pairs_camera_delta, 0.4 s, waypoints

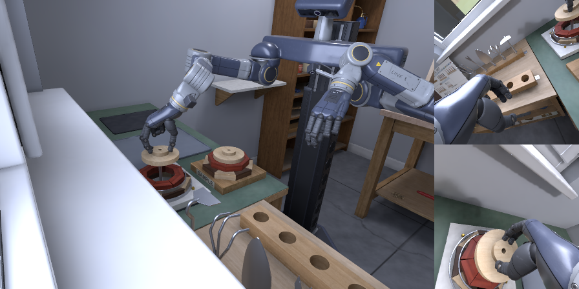R -169 10 838, -4 91 42, -99 1 -12, 42, tips 16 19 124, 24 75 125, 6 75 125, -10 43 56, -22 42 51. L 273 -13 765, -4 91 42, 67 -29 69, 30, tips 15 -24 124, 24 -69 125, 7 -70 125, -10 -40 66, -22 -39 59. Base. Camera 533, 4 -91 -42

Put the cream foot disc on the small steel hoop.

R: position x=-3 y=+2 z=+5 grip=-15 thumb thumb_x=+4 thumb_y=+36 thumb_z=-12 index index_x=-2 index_y=-20 index_z=-5 middle middle_x=-1 middle_y=-18 middle_z=-6 ring ring_x=+0 ring_y=+0 ring_z=+0 little little_x=+0 little_y=+0 little_z=+0 | L: position x=+0 y=+0 z=+0 rotation rx=+0.0 ry=+0.0 rz=-0.1 grip=+1 thumb thumb_x=+0 thumb_y=+0 thumb_z=+0 index index_x=+0 index_y=+0 index_z=+0 ring ring_x=+0 ring_y=+0 ring_z=+0 little little_x=+1 little_y=+0 little_z=+0 | base forward=+0 left=+0 turn_left=+0.0
